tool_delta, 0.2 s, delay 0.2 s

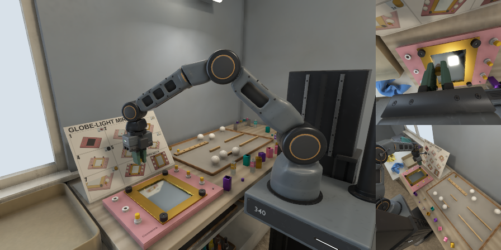R -192 311 693, 0 100 0, 72 0 69, 13. Base. Camera 450, -1 25 97, 100 3 0

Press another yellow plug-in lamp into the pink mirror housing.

R444426518500500499487 B500500500
